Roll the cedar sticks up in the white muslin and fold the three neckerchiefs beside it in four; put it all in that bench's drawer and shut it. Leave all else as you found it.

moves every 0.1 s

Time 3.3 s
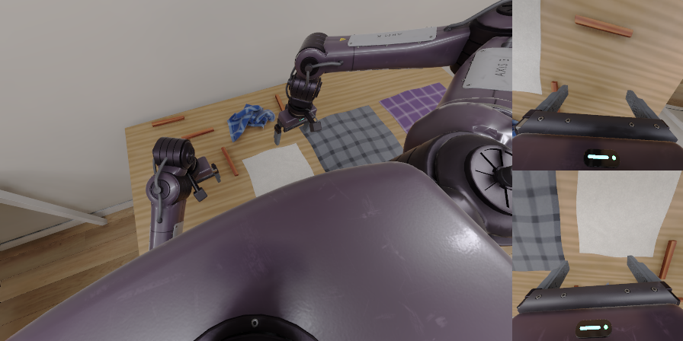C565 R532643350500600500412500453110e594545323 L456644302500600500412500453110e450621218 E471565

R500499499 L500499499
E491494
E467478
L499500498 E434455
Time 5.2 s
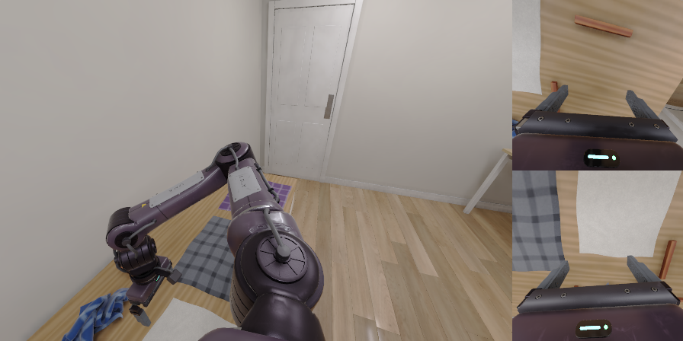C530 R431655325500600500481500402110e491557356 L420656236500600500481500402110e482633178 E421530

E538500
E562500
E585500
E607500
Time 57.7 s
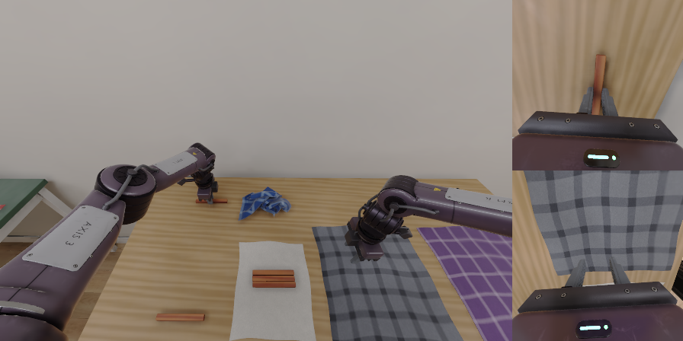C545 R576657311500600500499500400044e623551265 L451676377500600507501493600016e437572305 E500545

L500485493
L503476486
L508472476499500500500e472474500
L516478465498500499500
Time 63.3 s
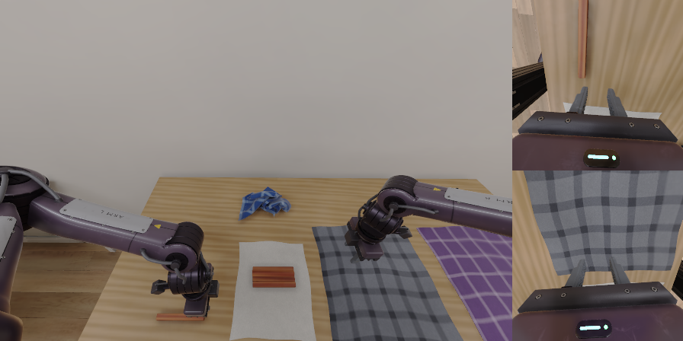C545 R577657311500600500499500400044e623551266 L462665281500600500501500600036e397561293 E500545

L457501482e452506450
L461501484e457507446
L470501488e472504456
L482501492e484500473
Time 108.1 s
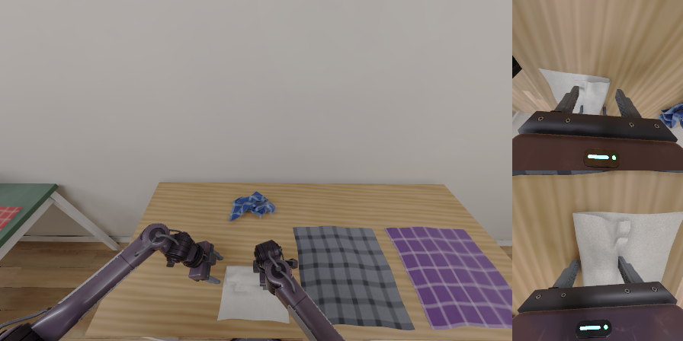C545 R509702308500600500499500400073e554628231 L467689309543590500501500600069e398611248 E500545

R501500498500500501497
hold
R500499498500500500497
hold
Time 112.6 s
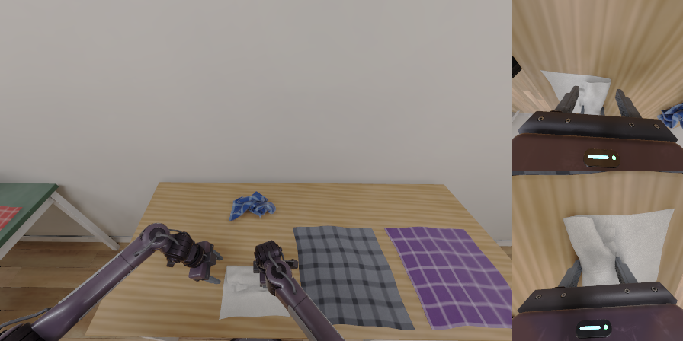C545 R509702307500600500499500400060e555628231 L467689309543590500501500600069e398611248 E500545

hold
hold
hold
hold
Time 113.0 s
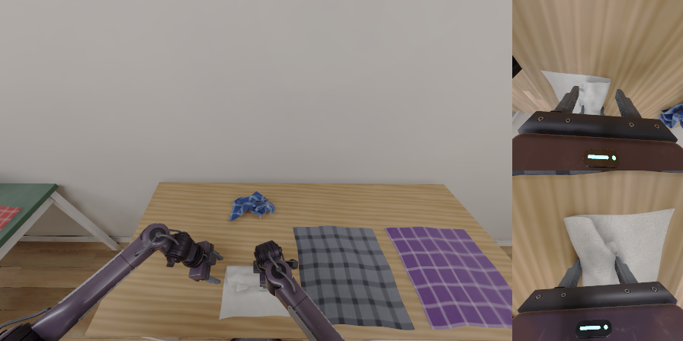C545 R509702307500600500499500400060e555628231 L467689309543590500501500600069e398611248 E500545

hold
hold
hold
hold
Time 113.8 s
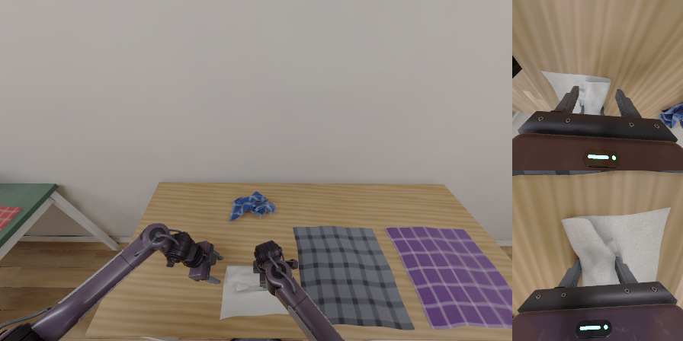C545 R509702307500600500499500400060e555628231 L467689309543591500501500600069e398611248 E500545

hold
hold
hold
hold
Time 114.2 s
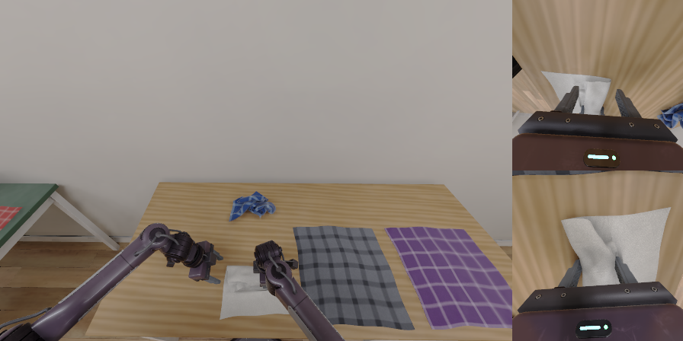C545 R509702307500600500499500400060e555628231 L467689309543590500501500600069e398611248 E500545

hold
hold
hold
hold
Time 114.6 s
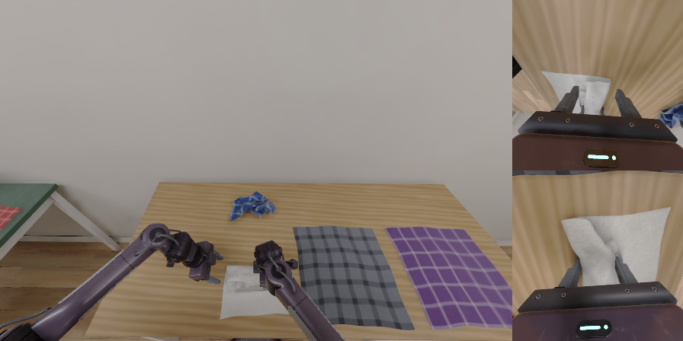C545 R509702307500600500499500400060e555628231 L467689309543590500501500600069e398611248 E500545

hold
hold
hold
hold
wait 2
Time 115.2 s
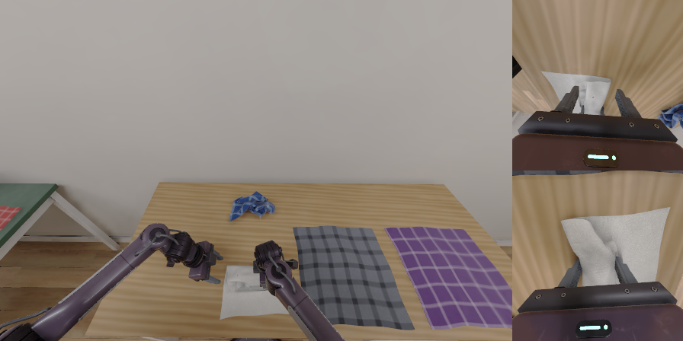C545 R509702307500600500499500400060e555628231 L467689309543590500501500600069e398611248 E500545

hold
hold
R501499499502500500500
R501498500505500500500
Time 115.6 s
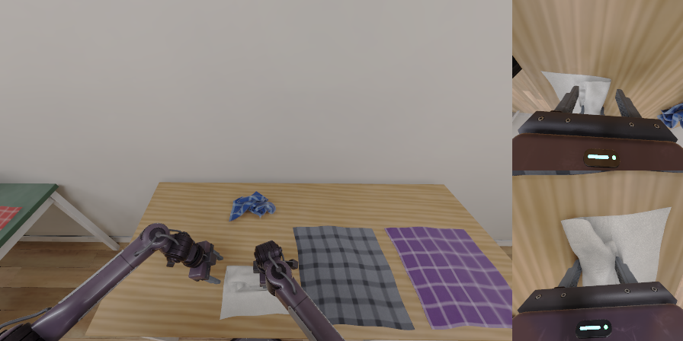C545 R509702307500600501499501400060e555628231 L467689309543590500501500600069e398611248 E500545

R500496500508500501500
R500495500510500501500
R501496499510500500500
R501496500510500500500
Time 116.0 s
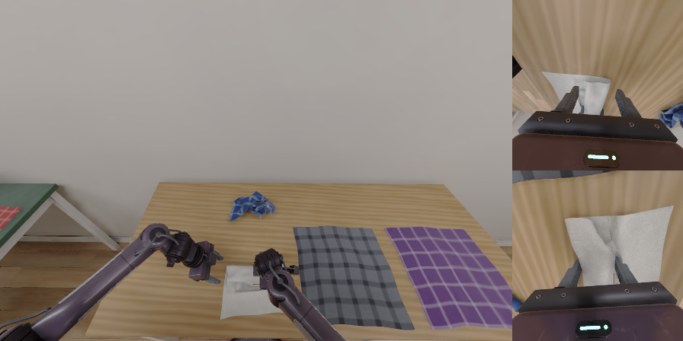C545 R509700307500599515499515401060e562628229 L467689309543590500501500600069e398611248 E500545

R501496501510500500500
R501496501510500500500
R500496501510500500500e513498500
R501496500510500500500
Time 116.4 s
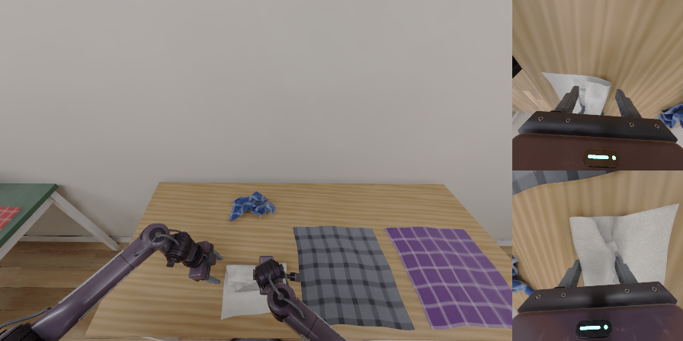C545 R509699308500596530499530404060e569627229 L467689309543591500501500600069e398611248 E500545

R501496500511500500500
R501496501511500500500
R501496500510500500500
R500496500510500500500
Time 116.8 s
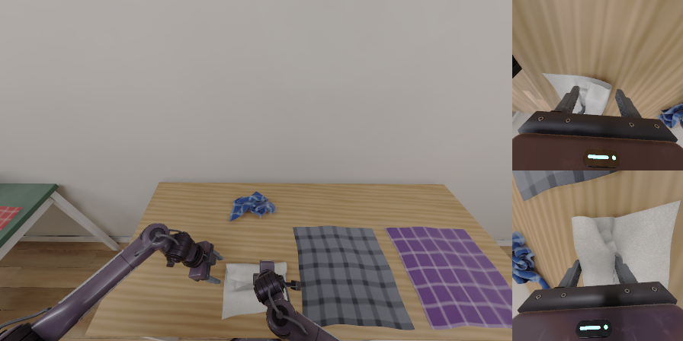C545 R509697309501590545499545410060e575626230 L467689309543591500501500600069e398611248 E500545

R500497501510500500500
R501497500510500500500
R501496500510500500500
R501496500511500500500
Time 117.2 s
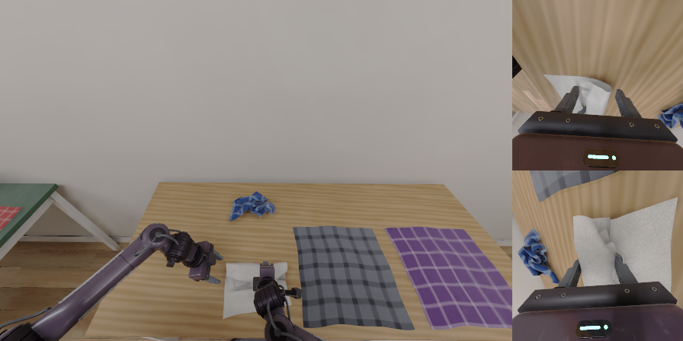C545 R509696309501582558499558418061e577625232 L467689309543591500501500600069e398611248 E500545

R501497500511500500500
R501497500510500500500
R500496500510500501500
R500497500510500500500
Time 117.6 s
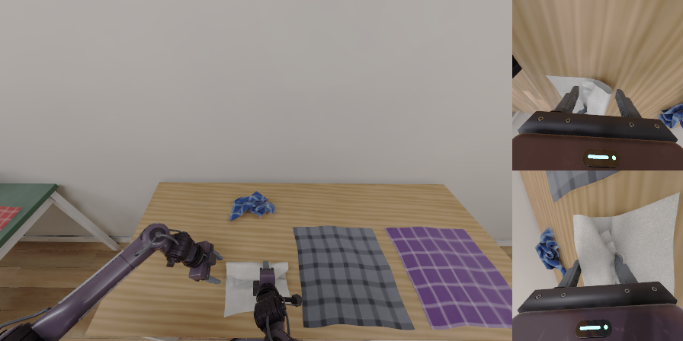C545 R509695310501571570499570429061e576625231 L467689309543591500501500600069e398611248 E500545

R500497500510500500500
R500497500511500500500
R501497499511500500500
R501497499510500500500
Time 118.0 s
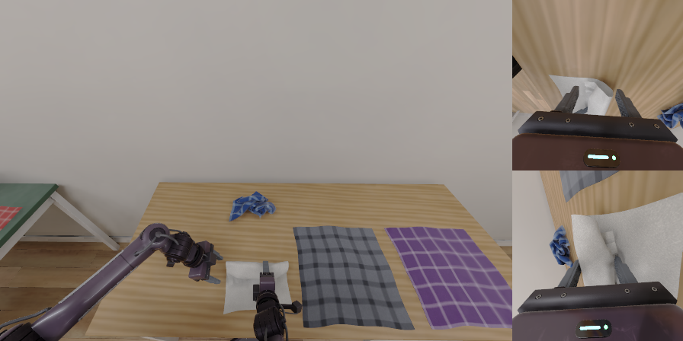C545 R509694310501559581500581441061e574626230 L467689309543591500501500600069e398611248 E500545

R501498500510500500500
R501498500510500501500
R500498499510500501500
R500498499510500500500
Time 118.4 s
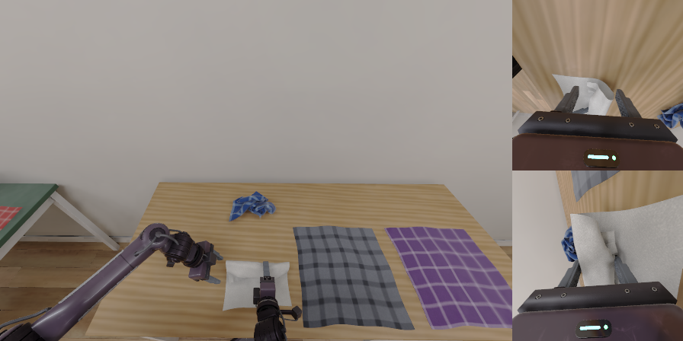C545 R509693310501546589499589454061e571626230 L467689309543591500501500600069e398611248 E500545

R501498499508500500500
R501498499506500500500
hold
R501499499501500500500
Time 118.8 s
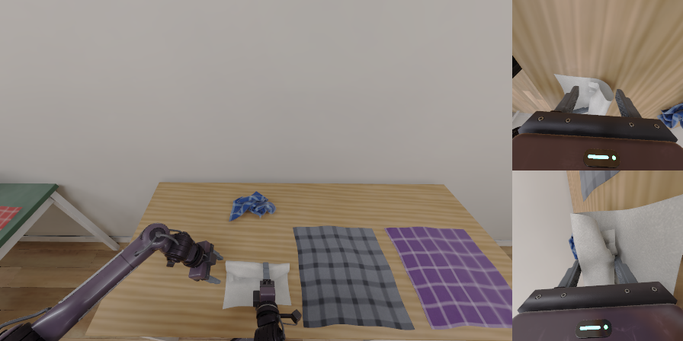C545 R509693310501538593500593462060e568627229 L467689309543590500501500600069e398611248 E500545

hold
hold
hold
hold
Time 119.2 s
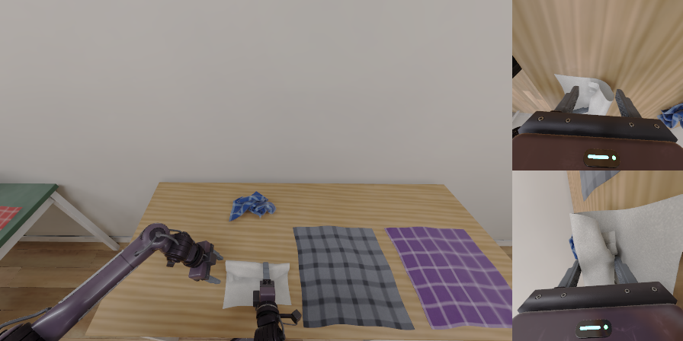C545 R509693310501538593500593462061e568627229 L467689309543591500501500600069e398611248 E500545

hold
hold
hold
hold
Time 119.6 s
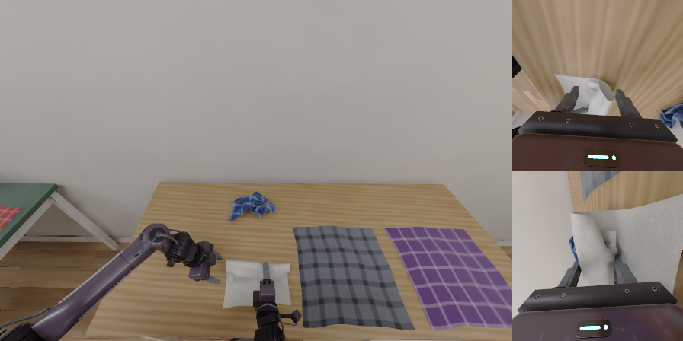C545 R509693310501538593500593462061e568627229 L467689309543590500501500600069e398611248 E500545

hold
hold
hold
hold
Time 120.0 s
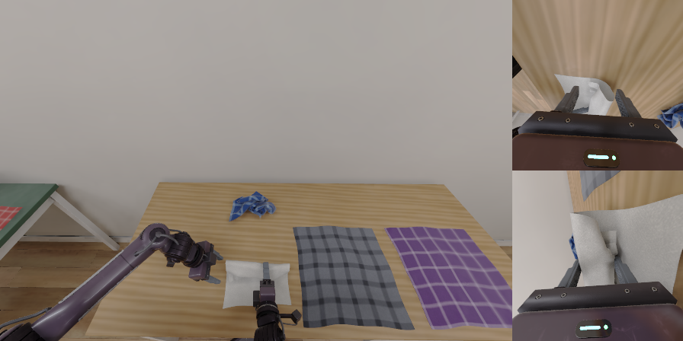C545 R509693310501538593500593462061e568627229 L467689309543590500501500600069e398611248 E500545

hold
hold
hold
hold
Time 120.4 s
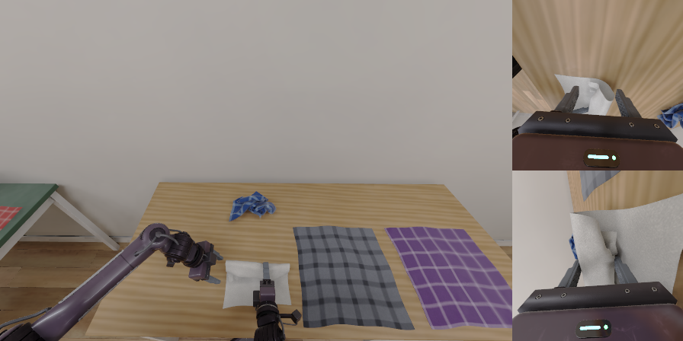C545 R509693310501538593500593462061e568627229 L467689309543591500501500600069e398611248 E500545

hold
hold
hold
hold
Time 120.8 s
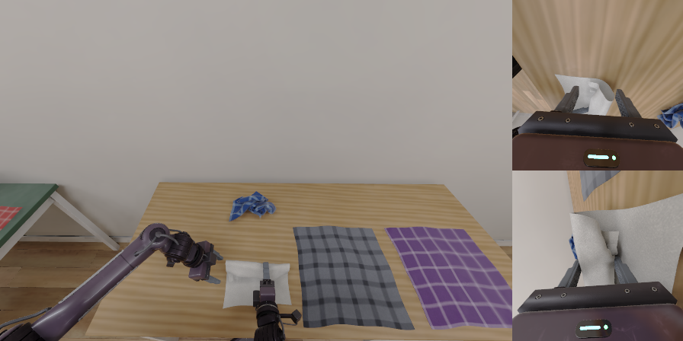C545 R509693310501538593500593462061e568627229 L467689309543591500501500600069e398611248 E500545

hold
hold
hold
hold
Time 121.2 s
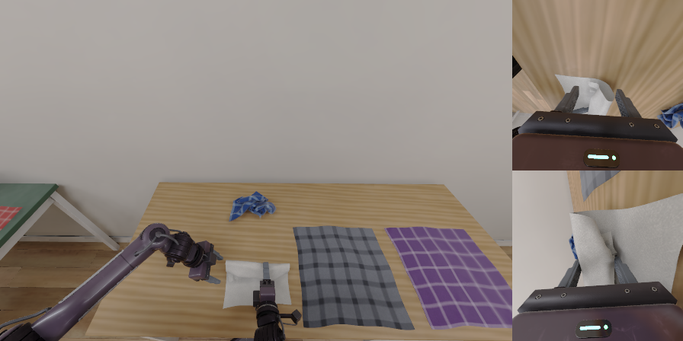C545 R509693310501538593500593462061e568627229 L467689309543590500501500600069e398611248 E500545

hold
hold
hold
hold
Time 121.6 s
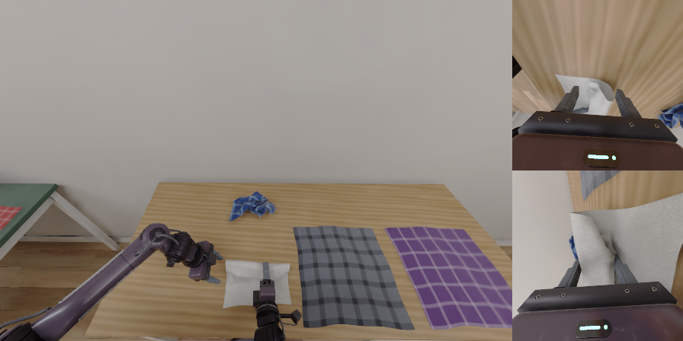C545 R509693310501538593500593462061e568627229 L467689309543591500501500600069e398611248 E500545

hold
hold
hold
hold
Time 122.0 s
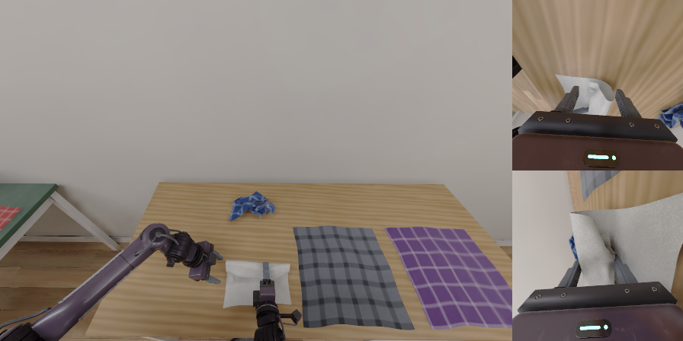C545 R509693310501538593500593462061e568627229 L467689309543590500501500600069e398611248 E500545

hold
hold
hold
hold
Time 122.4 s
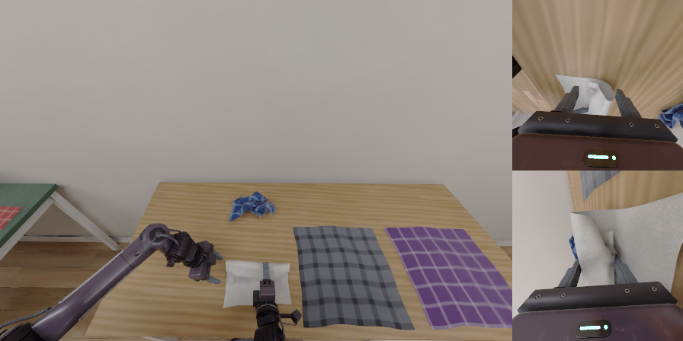C545 R509693310501538593500593462061e568627229 L467689309543590500501500600069e398611248 E500545

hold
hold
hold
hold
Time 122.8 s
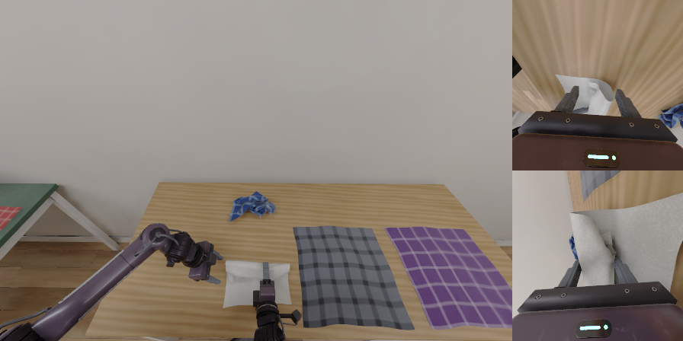C545 R509693310501538593500593462060e568627229 L467689309543590500501500600069e398611248 E500545

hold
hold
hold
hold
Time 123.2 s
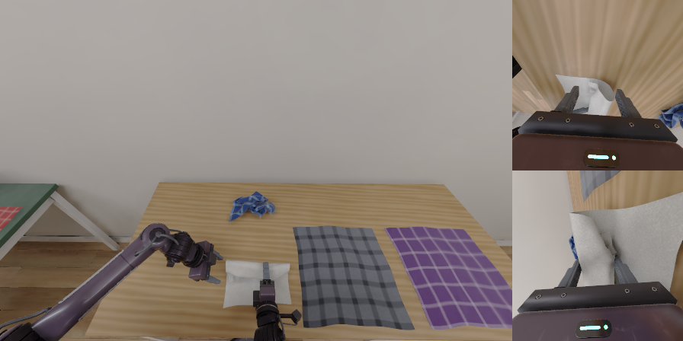C545 R509693310501538593500593462061e568627229 L467689309543591500501500600069e398611248 E500545

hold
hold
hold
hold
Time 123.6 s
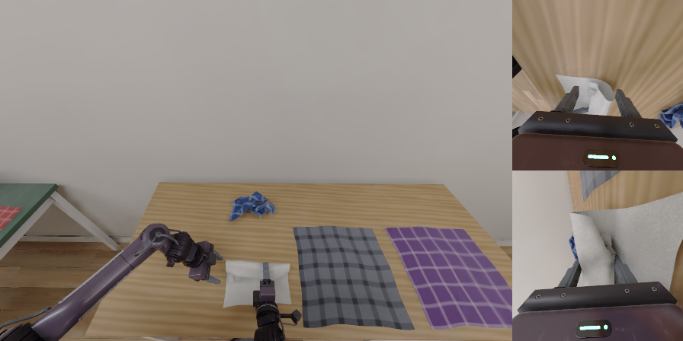C545 R509693310501538593500593462061e568627229 L467689309543591500501500600069e398611248 E500545

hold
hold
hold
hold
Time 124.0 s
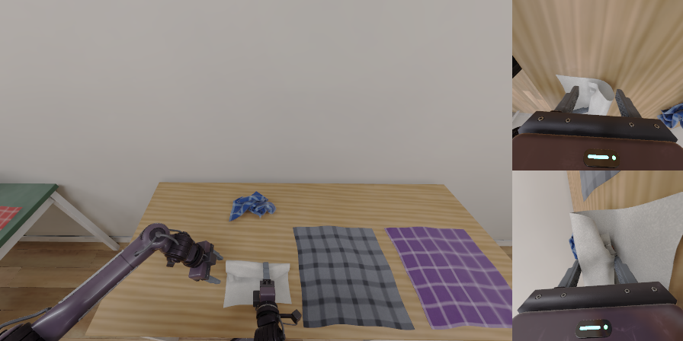C545 R509693310501538593500593462060e568627229 L467689309543590500501500600069e398611248 E500545

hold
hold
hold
L503499499498500502500
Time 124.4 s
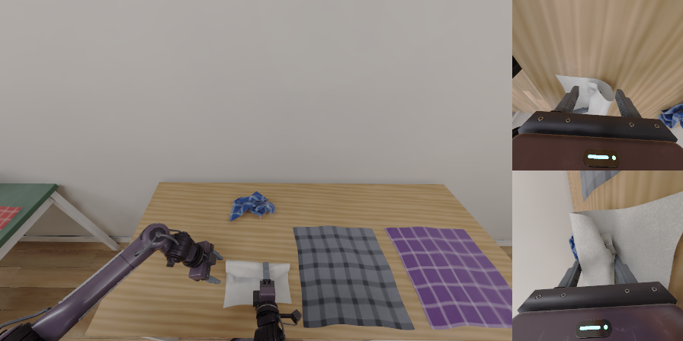C545 R509693310501538593500593462061e568627229 L467689309543591500501500600069e398611248 E500545

L506498499496501504500
L512496500494502507500
L516495501491502510500e522503535
L519495501489502512500e526497547
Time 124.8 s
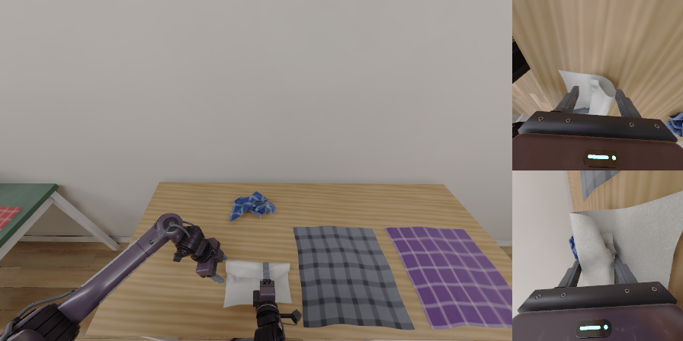C545 R509693310501538593500593462060e568627230 L472688309533594490502510600069e405612258 E500545

L521494501489503513500e525485557
L520493500489503513500e523471563
L516493500489503513500e527462563
R500499499 L516495499489502513500e538462557
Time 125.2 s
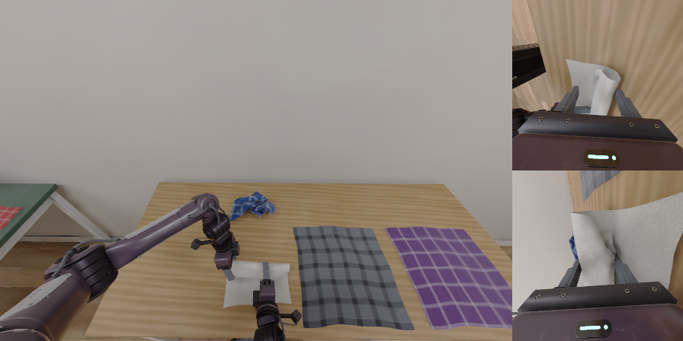C545 R509693310501538593500593462061e568627229 L480686309514595473503527596069e416602284 E500545

L518496499490502513500e549465547
L519502498493502509500e546477530
L519509495497501504500e535490515
L515515492e523498505
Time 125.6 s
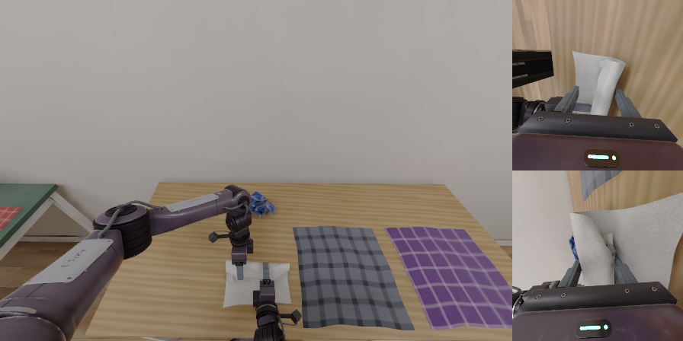C545 R509693310501538593500593462060e568627229 L487686309501593463500537593069e434591297 E500545

L508516492500500500500e515500502
L503516491e511501502
L501515492e508500502
L500514493
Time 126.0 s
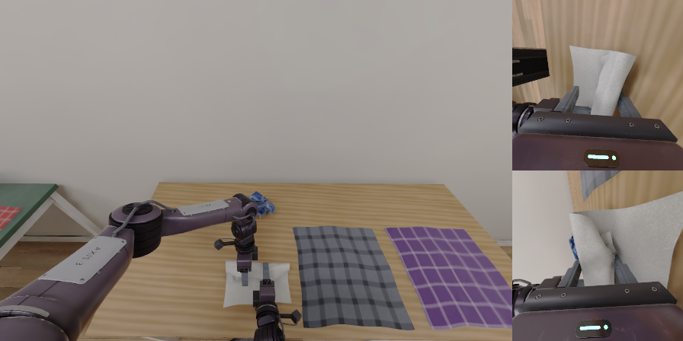C545 R509692310501538593500593462061e568627229 L491694306500593462500538593069e439591298 E500545

L501511494
L500507496
L500502498
hold
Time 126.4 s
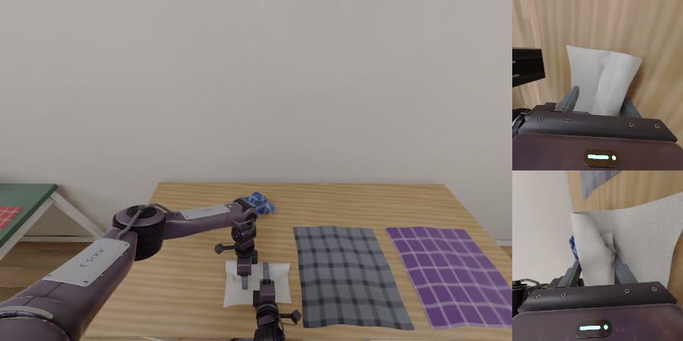C545 R509692310501538593500593462060e568627229 L491698304500593462500538593069e439593297 E500545

hold
hold
hold
hold
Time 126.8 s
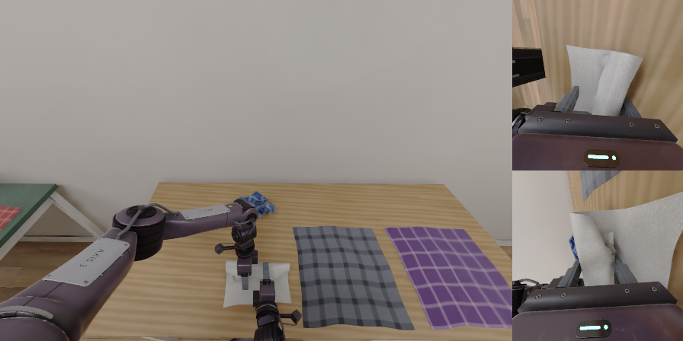C545 R509692310501538593500593462061e568627229 L491698304500593463500537593069e439593297 E500545

hold
hold
hold
hold
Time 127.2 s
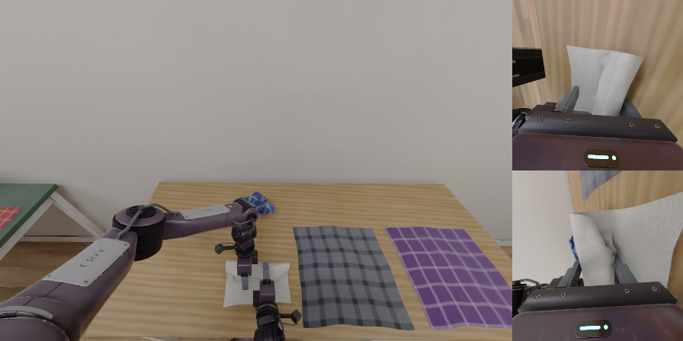C545 R509692310501538593500593462061e568627229 L491698304500593463500537593069e439593297 E500545

hold
L500500500500500500497
L500500501
L500500502
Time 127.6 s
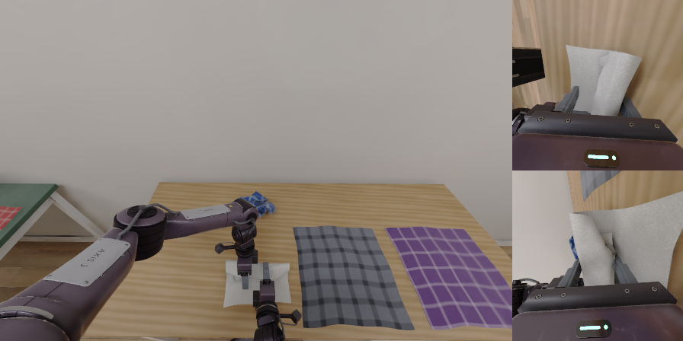C545 R509692310501538593500593462060e568627229 L491698305500593462501538593069e440593297 E500545

L499500502
L499500502500500500497
L500501502
L500501501501500500497
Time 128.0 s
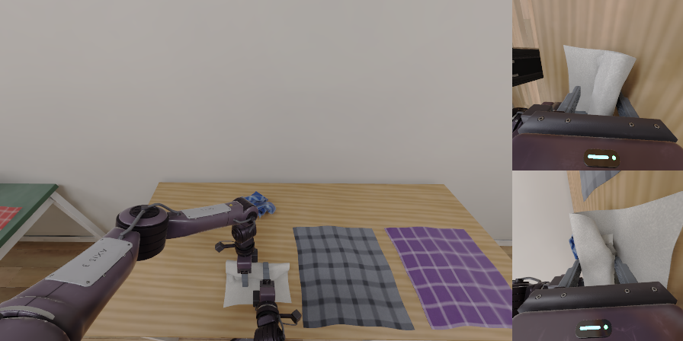C545 R509692310501538593500593462061e568627229 L491698306500593462501538593063e441593297 E500545

L500500501
L500499500500500500497
hold
L500500499500500500497
